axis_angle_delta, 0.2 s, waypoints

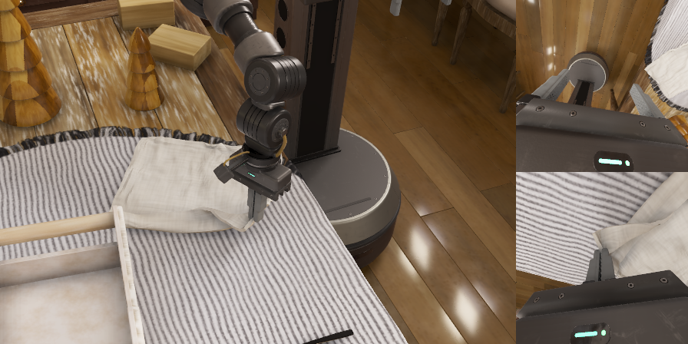R 614 -506 75, 7 -7 -99, -88 -48 -3, 2. L 448 -89 352, 0 0 -100, 0 -100 0, 110. Camera 1446 -900 1037, -66 31 -68, 40 92 3

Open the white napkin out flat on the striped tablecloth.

right position: 2.6 -0.7 -3.0; rotation: -0.04 -0.04 1.00 17.5; gripper: 0.0
left position: 0.0 0.0 0.0
